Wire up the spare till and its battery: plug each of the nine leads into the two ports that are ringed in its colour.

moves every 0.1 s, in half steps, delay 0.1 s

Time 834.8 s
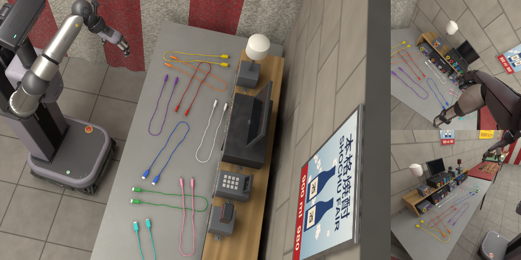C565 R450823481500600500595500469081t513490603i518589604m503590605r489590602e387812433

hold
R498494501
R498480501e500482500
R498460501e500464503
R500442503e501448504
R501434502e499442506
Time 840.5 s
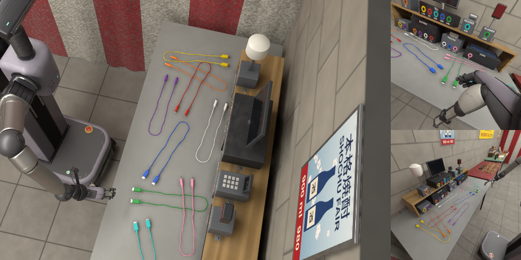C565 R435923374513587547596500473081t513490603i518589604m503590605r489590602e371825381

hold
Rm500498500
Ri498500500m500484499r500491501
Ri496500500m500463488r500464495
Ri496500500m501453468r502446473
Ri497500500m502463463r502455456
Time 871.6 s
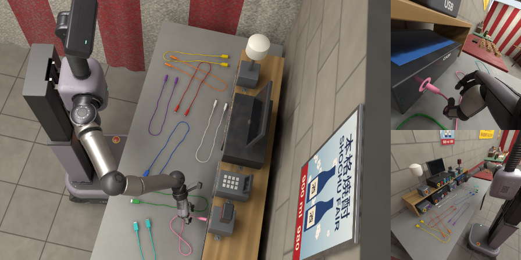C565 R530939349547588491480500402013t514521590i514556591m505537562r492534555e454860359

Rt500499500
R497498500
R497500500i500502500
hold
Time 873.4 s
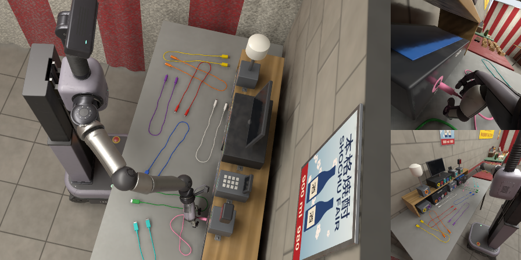C565 R538946347548587490479500402015t514520590i514559591m505536563r492534556e463863365

R501500502
Rt500504500i500496500
Rt501505500i501495500
hold
Ri501495500
Ri500495500
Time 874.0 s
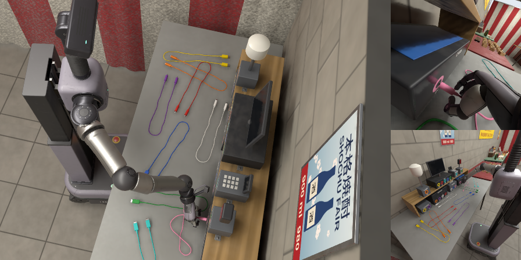C565 R538947347548587490479500402008t515525590i515554592m505536563r492534556e463863365

Rt500501500i500495500
Rt500502500i500495500
Rt500503500i501495500
Rt500503500i501495500
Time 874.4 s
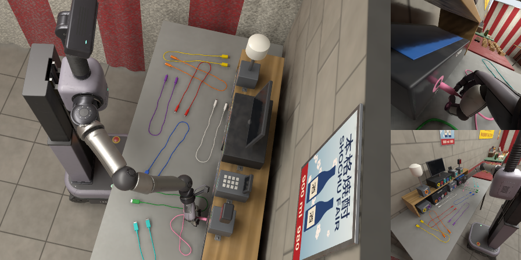C565 R538947347548587490479500402004t515526590i515549592m505536563r492534556e463863365

Rt500500499i500499499
Rt500502498i500497497m500500498r500500498
Rt501505497i501494496m500500497
Rt501506497r500500497
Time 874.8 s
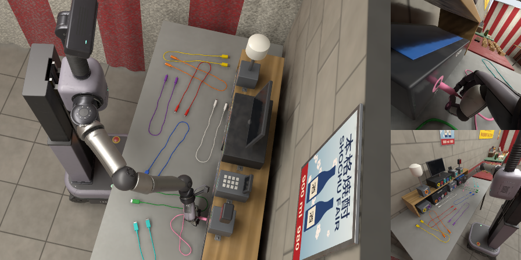C565 R538947347548587490479500402002t515527590i516547591m505537561r492534554e463863365

Rt501507498i501494498m500500497
Rt501505498m500500497r500500498
Rt500503499i500497499r500500498
Rt501504499m500500497r500500498
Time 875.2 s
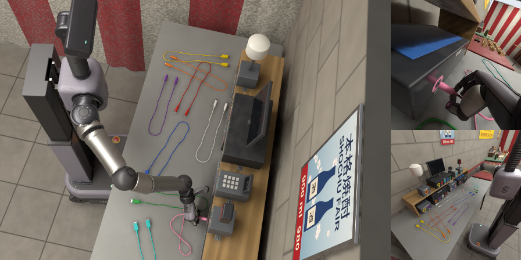C565 R538947347548587490479500402000t514528590i516546591m505537557r492534552e463863365

Rt501505498i501495498r500500498
Rt501506497i501494497m500500497r500500498
Rt502510496i502491495r500500498
Rt503518490i504484489m500501499r500501498
R504498502t505525482i506478481
R510498503t505526481i506478480m500501499
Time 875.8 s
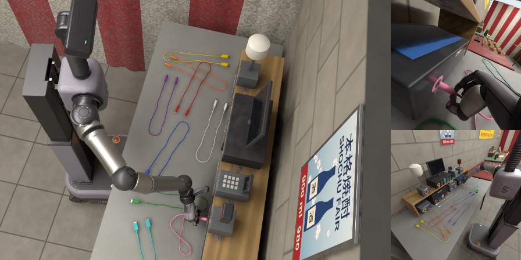C565 R538947347548587490479500402000t515530589i516544590m505537554r492534549e463863365

R518494504i505479482r500501499
R522494506
R528494507t505524481i506478480
Rt505525480i506478479r500501499
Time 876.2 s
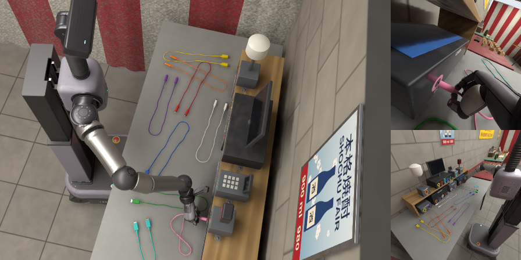C565 R538947347547587489478500402000t515534589i516542590m505538553r492535548e464864366

Ri506477478
hold
hold
R522496506t506525479
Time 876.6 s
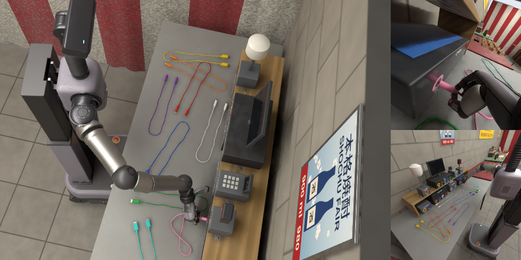C565 R538947347547587489478500402000t514535590i516542591m505538553r492536547e465864366

R521496509
R523496511
R522494514i507476477
R521494509
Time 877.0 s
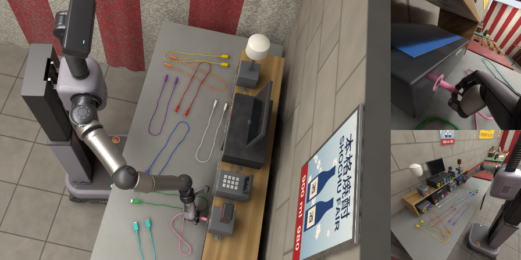C565 R538947348547587489478500402000t514535590i516542591m505538553r492536547e465864366

R521496505i507476476
R521498502
R520500500
R521498502
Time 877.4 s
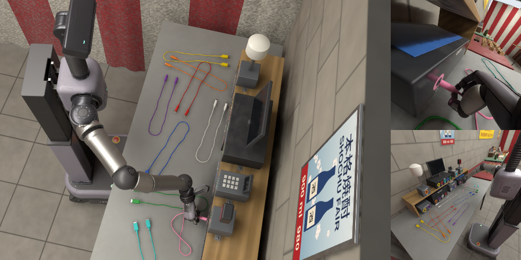C565 R538947348548587489478500402000t514535590i516542591m505538553r492536547e465864366

R521496505
R522494506
hold
hold
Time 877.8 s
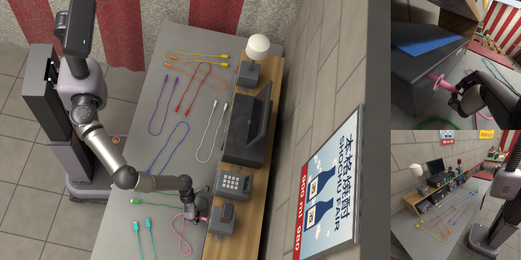C565 R538948348548587489478500402000t514535590i516542591m505538553r492536547e465864366

hold
R523496508
R524498510
R524498512
R523496508
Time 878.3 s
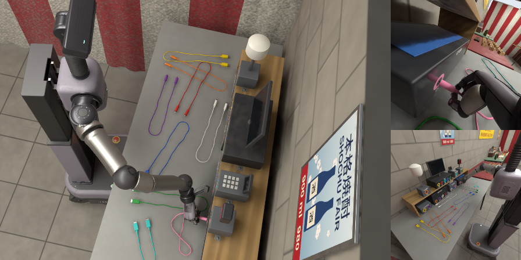C565 R538948348547587489478500402000t514535590i516542591m505538553r492536547e465864367

R522494504
R522490499
R520490497
R521492502
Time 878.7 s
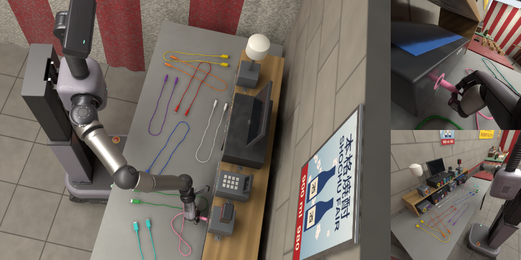C565 R538948348547587489478500402000t514535590i516542591m505538553r492536547e465864367

R522494506
hold
hold
hold
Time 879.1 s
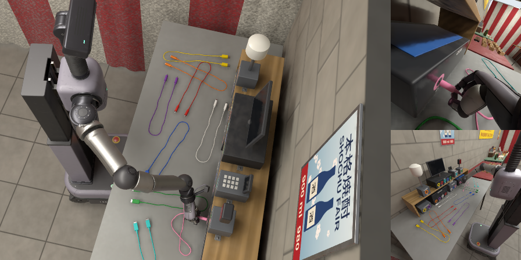C565 R538948348547587489478500402000t514535590i516542591m505538553r492536547e465864367

R524494505
hold
R525494507
R524492510
R525494507
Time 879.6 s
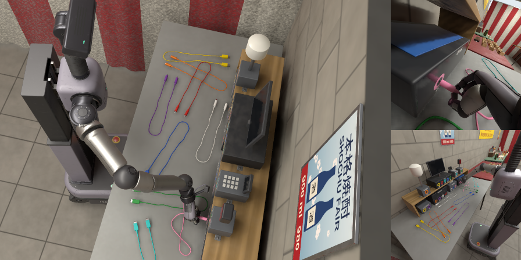C565 R538948348547587489478500402000t514535590i516542591m505538553r492536547e465864367

R524494505
R523496501
R523498498
R523496501
R524494505
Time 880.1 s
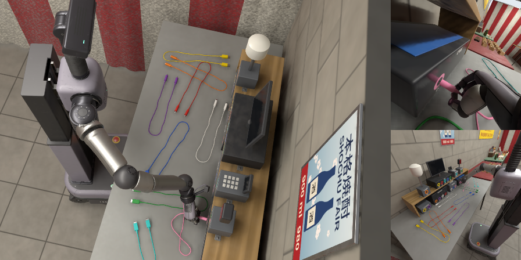C565 R538948348547587489478500402000t514535590i516542591m505538553r492536547e465864367

hold
hold
Rt506524478
hold
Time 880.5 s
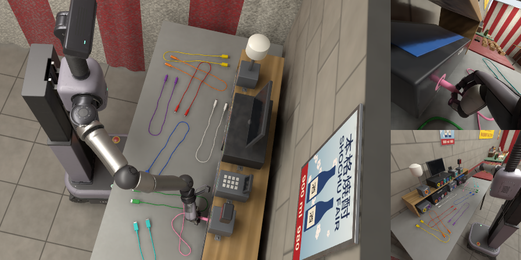C565 R539948348547587489478500402000t514536590i516542591m505538553r492536547e466864367

hold
R512494506
R505494504
R500496503
R497498502
R497498502
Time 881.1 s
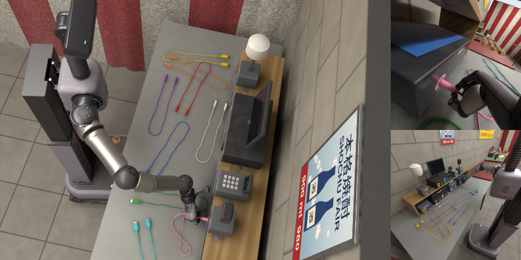C565 R539948348548587490479500402000t514536590i516542591m505538553r492536547e465864366

hold
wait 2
Rt505522481i506478479r500500501
Rt502509492i502491491m500498503r500499504
Rt500493500i499509499m500499507r500498506
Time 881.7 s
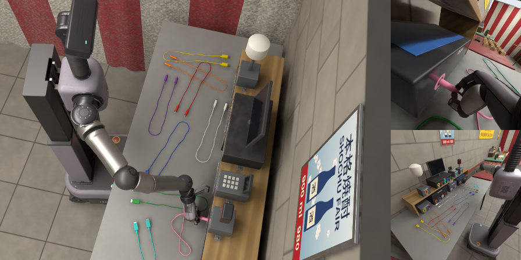C565 R538948348548587490479500402000t514535590i516542591m505538553r492536547e465864366

Rt500485500i498516500m500499508r500499506
Rm500501508r500499505
Rt500489501i498511501m500501506
Ri499504501m500501505r500499502
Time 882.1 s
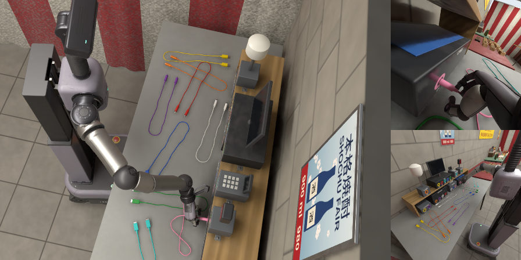C565 R538948348548587490479500402011t514523590i515556591m505536561r492534554e465864366

hold
hold
Re510484507
Re521474515
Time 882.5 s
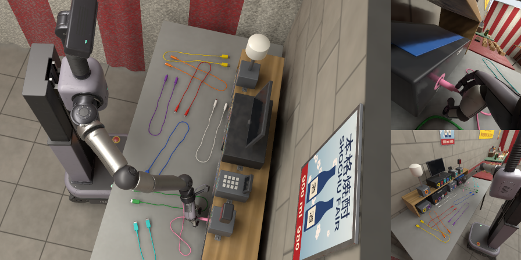C565 R538948348548587490479500402015t514520590i514559592m505536563r492534555e465864366

Re528462522
Re534460527
Rm499501501
hold
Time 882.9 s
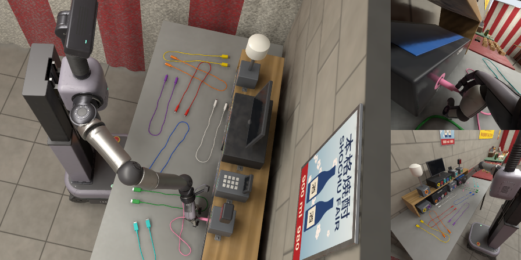C565 R538948348548587490479500402015t514520590i514559592m505536563r492534556e469858370

hold
R497496500
R488480501
R475462503e528416539
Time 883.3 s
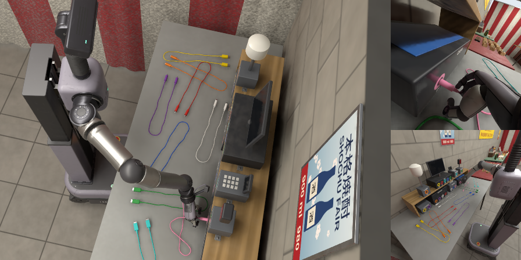C565 R538948348548587490479500402015t514520590i514559592m505537563r492534556e470857370

R453438510e509390526
R432414512m500500499e483380507
R411398510497498500500
R403402519498488501500
